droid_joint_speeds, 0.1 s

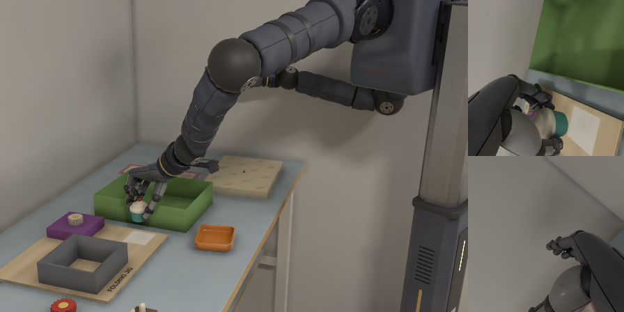R joints 21 11 -29 88 -98 21 -147, 603 46 323, 10 99 6, 99 -10 -3, 96, tips 15 -12 123, 21 106 124, 4 106 125, -13 107 122, -28 104 102. L joints 13 79 -62 100 -11 -33 71, 423 516 79, 13 43 -89, -98 18 -5, 37, tips 15 -17 125, 24 -68 125, 7 -69 125, -10 -41 64, -21 -39 57. Torso joints 851. Base. Camera -562 1278 659, 63 -70 -34, -74 -67 2

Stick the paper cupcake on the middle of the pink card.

[0.00, 0.00, 0.00, -0.01, 0.00, 0.00, -0.01, 0.00, 0.000, 0.000, 0.000, 0.000, 0.000, 0.000, 0.000, 0.000, 0.000, 0.000, 0.000, 0.000, 0.000, 0.000, 0.000, 0.39, -0.15, 0.02, 0.18, 0.63, -0.15, -0.86, 0.77, 0.000, 0.000, 0.000, 0.000, 0.000, 0.000, 0.000, 0.000, 0.000, 0.000, 0.000, 0.000, 0.000, 0.000, 0.000, 0.001, 0.000, 0.000, 0.00]
